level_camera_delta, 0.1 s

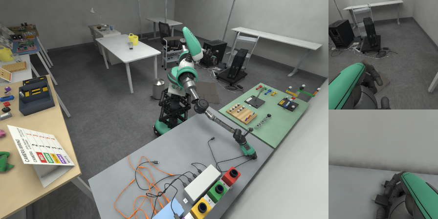R 699 964 568, 46 87 19, 38 0 -93, 17, tips 17 24 107, 17 69 108, 6 43 75, -10 40 66, -21 39 60. L 690 758 1713, 41 88 -26, -54 0 -84, 14, tips 17 -27 107, 17 -68 108, 6 -43 74, -10 -40 66, -21 -39 59. Base. Camera 1748, 2 68 74, 100 -2 0

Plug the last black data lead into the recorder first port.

R498500505500500500501t500500500i500500500m500500500r500500500l500500500 L500500500500500500499t500500500i500500500m500500500r500500500l500500500
